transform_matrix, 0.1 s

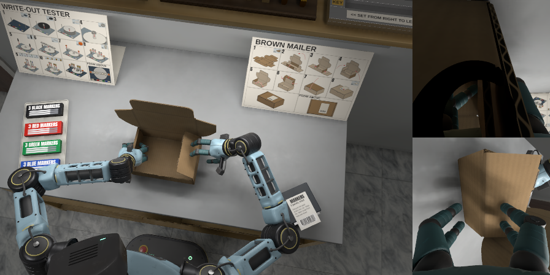R 493 -140 917, -1 68 -74, 0 74 68, 64, tips 19 -40 131, 19 40 131, -19 43 131, -19 -40 131. L 490 115 847, 59 4 -81, -4 100 2, 4, tips 18 9 129, 19 -11 128, -19 -12 128, -19 9 128. Base. Camera 122 -240 2165, 33 7 -94, 17 -99 -2
right matrix: -1.000 -0.004 -0.011 0.493 -0.011 0.735 0.677 -0.140 0.005 0.678 -0.735 0.917; gripper: 0.064; thumb: 0.019 -0.040 0.131; index: 0.019 0.040 0.131; middle: -0.019 0.043 0.131; ring: -0.019 -0.040 0.131
left matrix: -0.809 -0.038 0.587 0.490 -0.016 0.999 0.042 0.115 -0.588 0.024 -0.809 0.847; gripper: 0.004; thumb: 0.018 0.009 0.129; index: 0.019 -0.011 0.128; middle: -0.019 -0.012 0.128; ring: -0.019 0.009 0.128
base: 0.000 0.000 0.000

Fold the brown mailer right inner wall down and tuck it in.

right matrix: -1.000 -0.005 -0.010 0.494 -0.011 0.714 0.700 -0.110 0.003 0.700 -0.714 0.900; gripper: 0.057; thumb: 0.019 -0.035 0.131; index: 0.019 0.034 0.131; middle: -0.019 0.039 0.131; ring: -0.019 -0.035 0.131
left matrix: -0.787 -0.030 0.616 0.493 -0.010 0.999 0.035 0.117 -0.617 0.021 -0.787 0.829; gripper: 0.000; thumb: 0.019 0.000 0.125; index: 0.019 0.000 0.123; middle: -0.019 0.000 0.124; ring: -0.019 -0.007 0.121
